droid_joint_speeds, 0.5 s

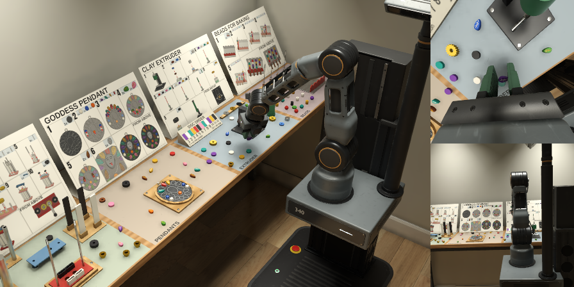R joints 86 0 137 -33 25 -117, 39 -359 842, -21 -36 -91, -86 52 -1, 21. Torso joints 359. Base. Camera 1399 518 1879, -66 -50 -56, -60 80 0

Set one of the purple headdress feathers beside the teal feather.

[-0.71, 0.24, -0.34, -0.04, 0.26, 0.40, 0.80, 0.000, 0.000, 0.000, 0.000]
